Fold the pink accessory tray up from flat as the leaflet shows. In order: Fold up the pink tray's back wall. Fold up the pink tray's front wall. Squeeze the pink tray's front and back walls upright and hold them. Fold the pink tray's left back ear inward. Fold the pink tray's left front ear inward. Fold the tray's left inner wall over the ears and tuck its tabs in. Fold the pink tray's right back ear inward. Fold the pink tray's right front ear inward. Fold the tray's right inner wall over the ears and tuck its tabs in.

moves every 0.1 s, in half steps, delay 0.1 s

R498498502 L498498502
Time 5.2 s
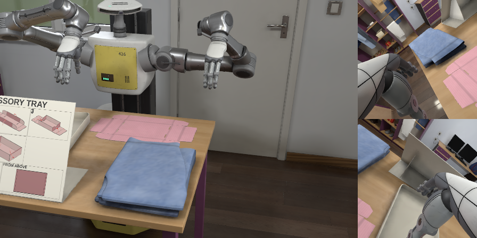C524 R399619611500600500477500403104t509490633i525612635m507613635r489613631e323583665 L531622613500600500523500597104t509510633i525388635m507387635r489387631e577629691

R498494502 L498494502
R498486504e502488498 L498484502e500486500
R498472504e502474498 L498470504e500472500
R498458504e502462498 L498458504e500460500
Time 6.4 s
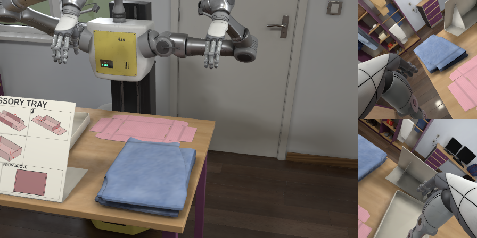C524 R399597611500600500477500403104t509490633i525612635m507613635r489613631e324562665 L531600613500600500523500597104t509510633i525388635m506387635r489387631e577607691

R498464504e502464498 L498462504e500462500
R498462504e502464498 L498460504e500462500
R498462504e502464496 L498460504e500462500
R498456502e502460496 L498456502e500458500
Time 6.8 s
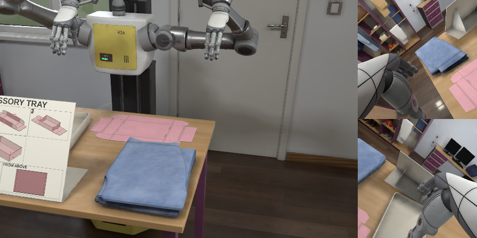C524 R399589611500600500477500403104t509490633i525612635m507613635r489613631e324554665 L531592613500600500523500597104t509510633i525388635m506387635r489387631e577599691

R498454502e502456498 L498454502e500454500
R498458504e502460498 L498458504e500458500
R498472504e500468496 L498470504e500468502
R498484502 L498484502
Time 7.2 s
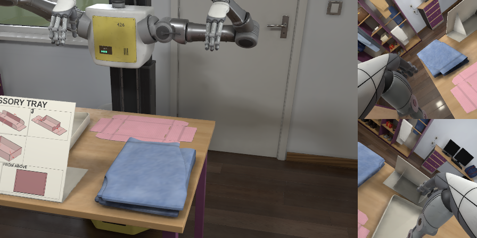C524 R399581611500600500477500403104t509490633i525612635m507613635r489613631e323546665 L531584613500600500523500597104t509510633i525388635m506387635r489387631e577591691

hold
hold
hold
hold
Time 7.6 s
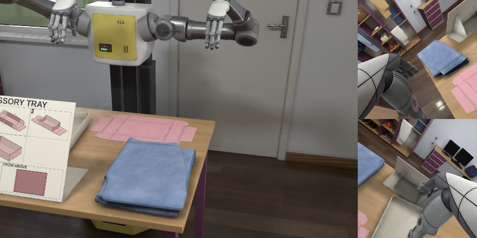C524 R399581611500600500477500403104t509490633i525612635m507613635r489613631e324545665 L531584613500600500523500597104t509510633i525388635m506387635r489387631e577590691

hold
B498503500
B495511501
R502498504 B490522501
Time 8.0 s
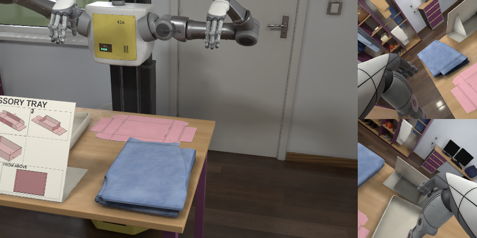C524 R400581611500600500477500403104t509490633i525612635m507613635r489613631e326545665 L532583613500600500523500597104t509510633i525388635m507387635r489387631e579591692

B485533502
L510500506 B481542503
B478549504
B475555504
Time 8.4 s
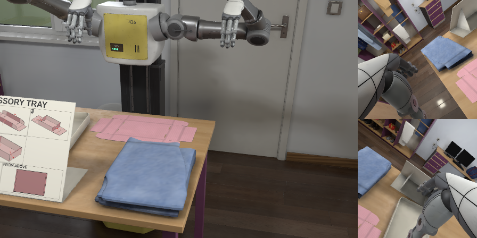C524 R420580615500600500478500403104t509490633i525612635m507613635r489613631e344545668 L552583618500600500522500597104t509510633i525388635m506387635r489387631e597591696

B472559503
B471562504
B471563504
B472562504
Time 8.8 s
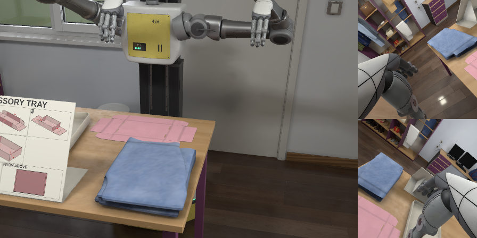C524 R449580620500600500479500402104t509490633i525612635m507613635r489613631e373545672 L581583625500600500521500598104t509510633i525388635m507387635r489387631e625591704

B473558504
B476552504
B479546503
B483538502
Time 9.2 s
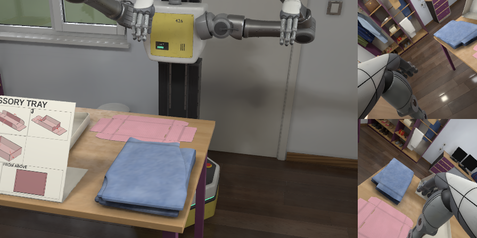C524 R475580625499600500480500402104t509490633i525612635m507613635r489613631e397545677 L607583631500600500520500598104t509510633i525388635m506387635r489387631e650590710

B487529502
B492518502
hold
hold
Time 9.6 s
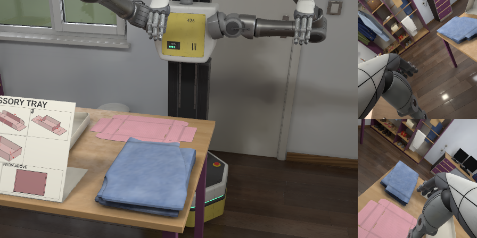C524 R485580627499600500480500402104t509490633i525612635m507613635r489613631e406545678 L617584634500600500520500598104t509510633i525388635m506387635r489387631e659590713

hold
Lm500501500 B500501500
Li497500500m499516499r500509501
Li494500500m498543486r499540495
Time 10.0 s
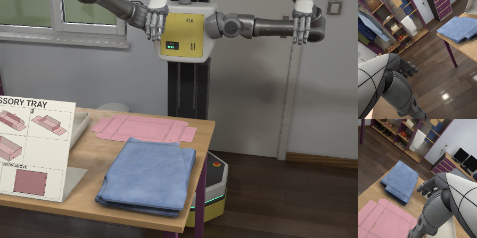C524 R484580627500600500480500402104t509490633i525612635m507613635r489613631e407545678 L616583633500600500520500598104t509510633i524387635m506392635r489389632e659591713

Li493500500m500558462r500566467
Li495500500m501544450r500554446
Li497500500m502519463r502525453
Lm501504483r501503474
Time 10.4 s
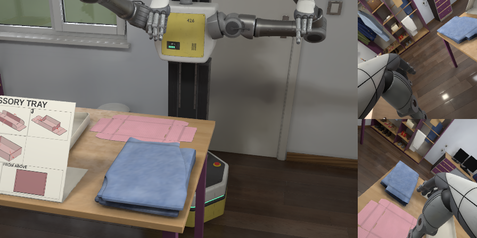C524 R484580627500600500480500402104t509490633i525612635m507613635r489613631e407545678 L616583633500600500520500598074t509510633i517388634m506452585r489457581e659590713

Lm500501495
Lr500500496
Rt500503501i500503499m500501500 Lm500500499r500500498
Rt503523505i501514494m500509499r500504499
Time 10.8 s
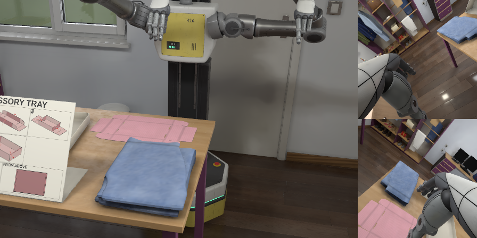C524 R484580627500600500480500402104t509491633i525613635m507613635r489613631e407545678 L617583633500600500520500598073t509510633i516389635m506453580r489457572e659591713

Rt510562501i503529483m499524495r498515495
Rt517591482i503535475m499540485r495528487
Rt517583468i503530474m498535482r494534479
Rt512555466i502516485m499525482r495522484
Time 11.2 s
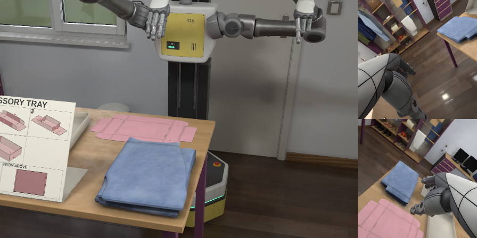C524 R484580627500600500480500402055t524579622i528649612m505653622r484642618e407545678 L616583633500600500520500598073t509510633i516389635m507453580r489457571e659590713

Ri501506493m499512489r497511491
Ri500501498m500506494r498506494
hold
Ri500500499
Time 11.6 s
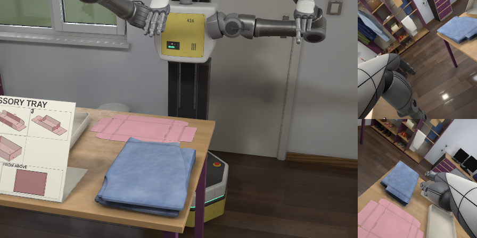C524 R484580627500600500480500402040t530604601i529655605m505665611r481655606e407545678 L616583633500600500520500598073t509510633i516389635m507453580r489457571e659590713

R502502506502500498500r500501499
R506506512506498494500
R510510520510496488500e494508500
R516512526514496482500e490508502
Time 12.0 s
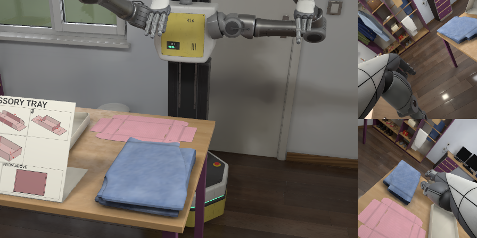C524 R486582629504600504482505402039t530604601i529654604m505665611r481657605e406546678 L617583633500600500520500598073t509510633i516389635m507453580r489457571e659591713

R522514534518496478500e488512500
R529514542524496472500e486516500
R533512550530496466500e482518502
R537504556534498460500e478522502
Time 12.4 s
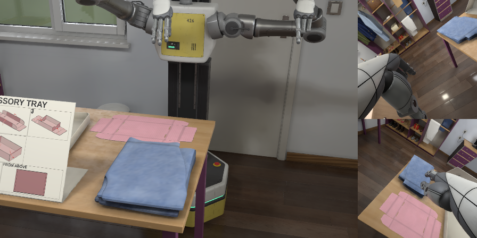C524 R493585637523595521487524404039t530604601i529655604m505665611r481656605e403549679 L617583633500600500520500598073t509510633i516389635m507453580r489457571e659591713

R541494560537500456500e476526502
R543484563543502449500e474528504
R543468561549506445500e472530506
R539450556553512441500e468532508
